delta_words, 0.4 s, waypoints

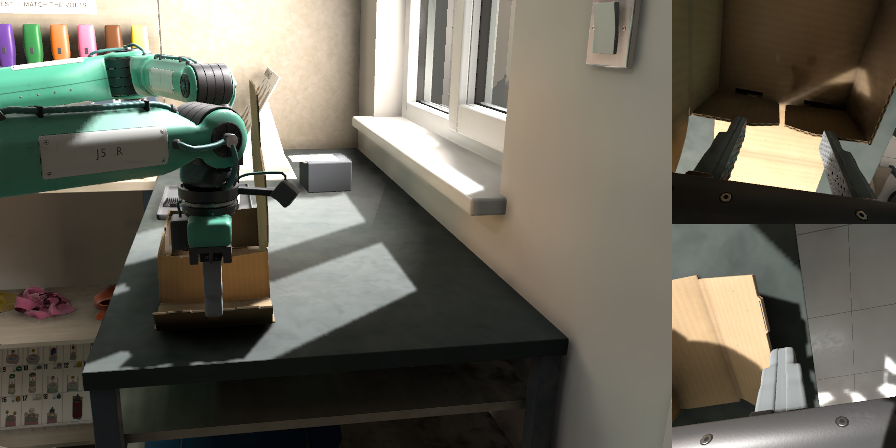R -146 330 749, 0 100 0, 17 0 -99, 0. L -216 309 1145, 0 100 -1, -99 0 -17, 66. Base. Camera 394, 0 29 96, 100 -1 0

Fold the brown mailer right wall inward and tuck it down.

R right 5 down 48 near 21 tipaway 0 L right 3 down 16 away 1 tipaway 1 tipright 1 close 1 B499500500
